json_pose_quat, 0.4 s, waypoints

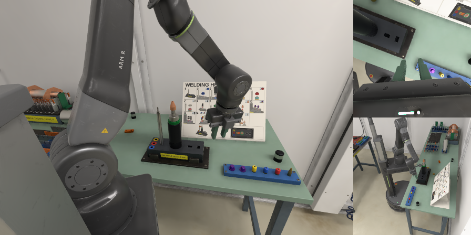R 216 -397 158, 27 1 -96, 2 -100 0, 28. Base. Camera -247 -154 504, 87 -16 -46, -22 -97 -6
{"arm": {"position": [0.216, -0.397, 0.158], "rotation": [0.003, -0.990, -0.008, -0.138], "gripper": 0.028}, "base": [0.000, 0.000, 0.000]}

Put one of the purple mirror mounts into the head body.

{"arm": {"position": [0.193, -0.418, 0.124], "rotation": [0.039, -0.953, -0.269, -0.137]}}
